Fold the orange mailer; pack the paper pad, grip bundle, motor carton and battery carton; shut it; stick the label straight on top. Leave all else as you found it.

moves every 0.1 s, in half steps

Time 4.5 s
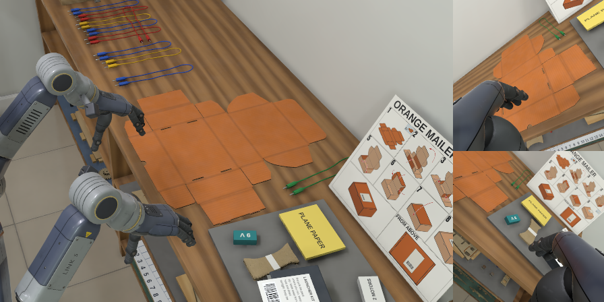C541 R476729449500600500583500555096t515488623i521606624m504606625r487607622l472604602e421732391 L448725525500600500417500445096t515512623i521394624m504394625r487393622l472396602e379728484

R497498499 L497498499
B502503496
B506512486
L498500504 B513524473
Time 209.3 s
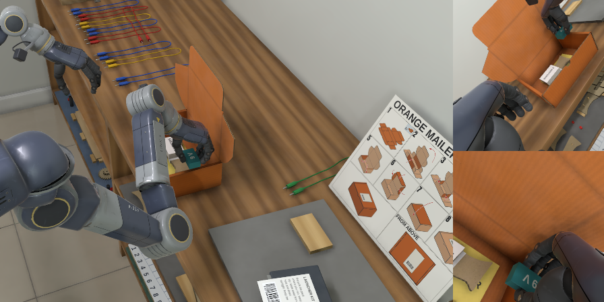C541 R488752545500600499591500541025t515527624i521567626m504567626r488566622l473562610e478735465 L414734586514599500401514500057t515490624i521417625m504418625r488416622l473415609e317721563

R466528577e481482560
R471552562
R483564532
R495566508
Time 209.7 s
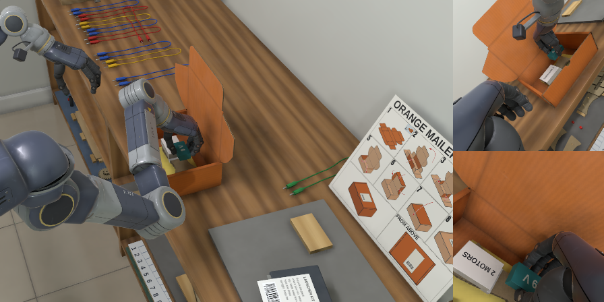C541 R482762559500600499591500541025t515527624i521567626m504567626r488566622l473562610e473734474 L414734586514599500401514500057t515490624i521417625m504418625r488416622l473415609e317721563

R501554494
R501536494t501518495
R501518497
R501506497
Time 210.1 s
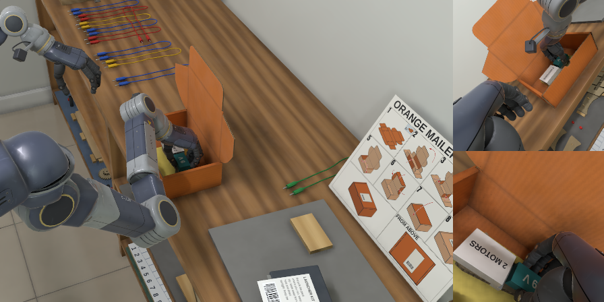C541 R483770559500600500591500541025t515527624i521566626m504567626r488566622l473562610e471737472 L414734586514599500401514500057t515490624i521417625m504418625r488416622l473415609e317721563

hold
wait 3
L501498497
L502498496
hold
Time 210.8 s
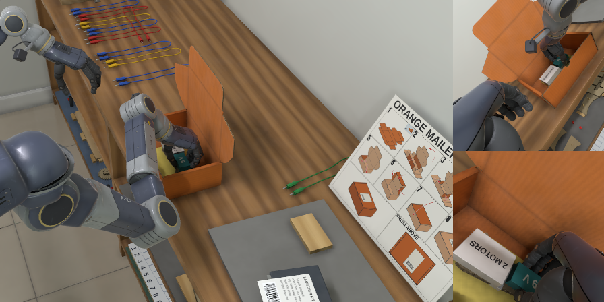C541 R483770559501600500591500541025t515527624i521566626m504567626r488566622l473562610e471737471 L414734586514599500401514500057t515490624i521417625m504418625r488416622l473415609e317721564

hold
hold
Rt501509498i500495499m500497499r500499500 L499498506492492491500t500496500i500502500r500503500l500502500
Rt499500500i500499500m500499500r500499500 L498500516482482483500t500490500i500505500m500502500
Rt500499500i500502500m500502500r500502500l500502500 L496500519477478479500t500496500i500502500m500501500l500502500
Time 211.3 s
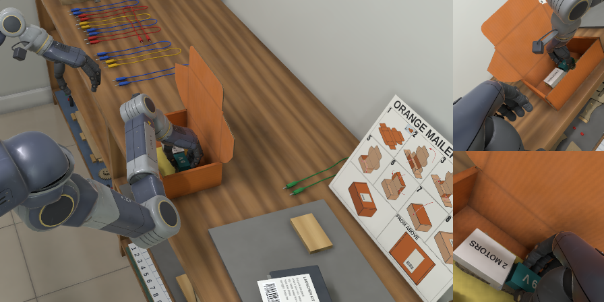C541 R483770559500600500591500541026t515526625i521567626m504567626r488566622l473562610e471737471 L414734587521598495402520492053t515486624i521419625m504418625r488418622l473416609e316724561

Rt500498500i500503500m500503500r500503500l500503500 L497500518479480478500t500490499i500506500m500504500
Rt500497500i500504500m500505500r500505500l500505500 L497500518480480480500t500504500i500499500m500501500
R499496498t500493500i500508500m500509500r500508500l500510500 L496502517480480480500
R501476497t500489500i500511500m500514500r500512500l500515500 L496502517480480480500e498528471
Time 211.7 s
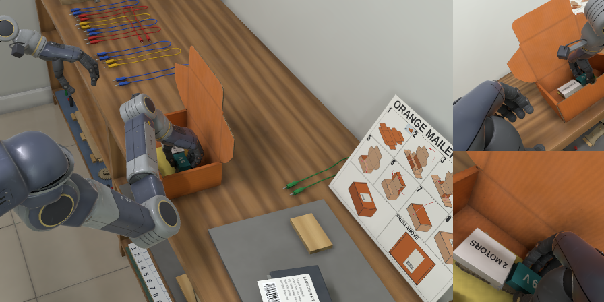C541 R483770559500600500591500541034t515522625i521572626m504571626r488572622l473568610e471737472 L414734591538591483409533473049t515484624i521421625m504420625r488419622l473417609e316732555

R499452498m500512500l500515500 L498502516480478480500e499526472
R494432499t500495500m500505500 L498502516478478481500
R488422496e514470522 L496502517479480478500
R492434477509498499500e518490491 L496502517479480478500
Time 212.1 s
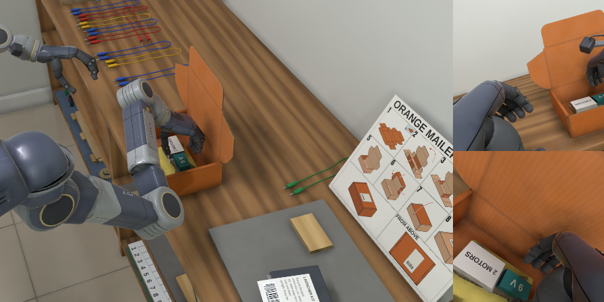C541 R481757559501600500591499541053t515513625i521580626m504581626r488581622l473582610e474733475 L415734595554581476421540454052t515487624i521420625m504420625r488419622l473417609e316738548

R502452451519496500500m500499500 L498502516480480480500
R511470429526496500500 L499500513480480480500
R515480416529494498500 L499500513480480480500
R516486414532494498500 L498502516480480480500
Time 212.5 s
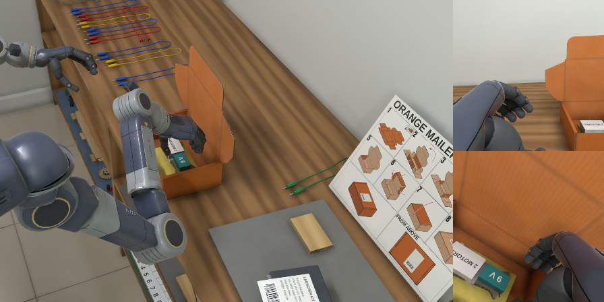C541 R483749546502598518590490543052t515513625i521580626m504581626r488581622l473583610e474741458 L415735599570567474436542436052t515487624i521420625m504420625r488419622l473417609e319745541

R515486416531494499500 L498504516480478480500
R514484418531492499500e426556388 L498504516478478481500
R512484423529494498500e402550404 L497502514478480481500
R509488451518498498500 L497502514480480480500
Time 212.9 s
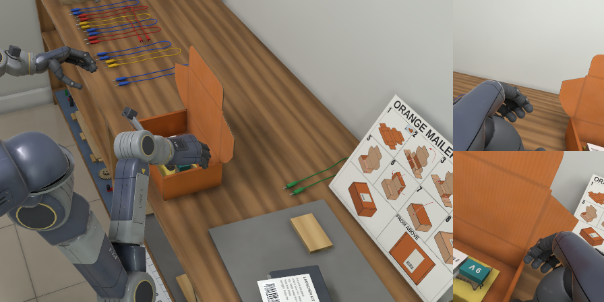C541 R486746529501591541587479544052t515513625i521580626m504581626r488581622l473583610e458754435 L415735603583551476453538420052t515487624i521420625m504420625r488419622l473417609e322750534

R504496483506500498500 L498504516479480478500
L499506517479478478500
L500504514480478480500e515516471
L499502513480480480500
